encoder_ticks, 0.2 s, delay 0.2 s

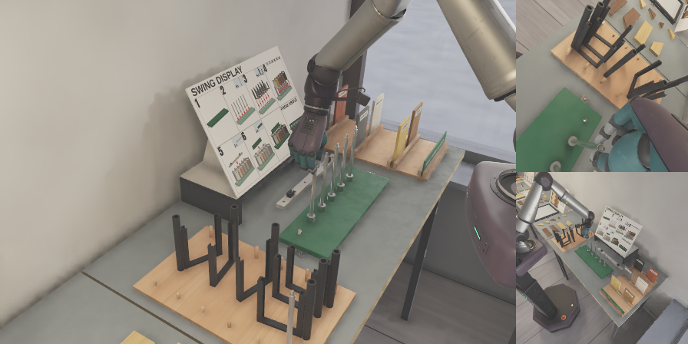R joints 24 45 -15 94 37 54 -131, 456 -224 174, -10 -29 -95, 30 90 -31, 0, tips 14 36 124, 16 57 125, 6 44 73, -10 40 65, -21 39 58. Torso joints 831. Base. Camera 393 773 773, 17 -83 -53, -98 -21 1
2316,2563,1879,3115,2464,2660,554,0,14,36,124,16,57,125,6,44,73,-10,40,65,-21,39,58,831,0,0,2048

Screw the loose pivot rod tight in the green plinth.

2235,2526,1775,3229,2689,2448,1029,0,17,51,119,19,41,119,6,44,69,-10,40,61,-21,40,55,831,0,0,2048
